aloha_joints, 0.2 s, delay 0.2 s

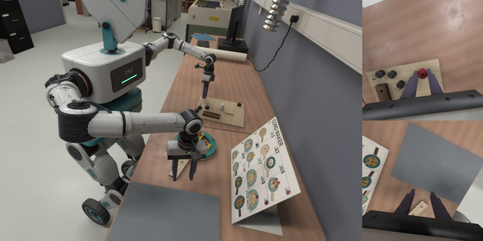R joints 104 32 -110 86 -77 79 107, 517 -175 111, 0 0 -100, -83 -56 0, 52. L joints 70 98 -82 98 -89 78 8, 321 575 51, 0 0 -100, -15 99 0, 30. Torso joints 247. Base. Camera 690 -639 730, -32 74 -59, 89 45 8
[1.220, 1.717, -1.432, 1.702, -1.549, 1.354, 0.137, 0.24, 1.818, 0.564, -1.912, 1.505, -1.342, 1.385, 1.859, 0.40, 0.247, 0.000, 0.000, 0.000]

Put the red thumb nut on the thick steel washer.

[1.255, 1.670, -1.309, 1.862, -1.554, 1.511, 0.615, 0.16, 1.818, 0.564, -1.912, 1.505, -1.342, 1.385, 1.859, 0.40, 0.247, 0.000, 0.000, 0.000]
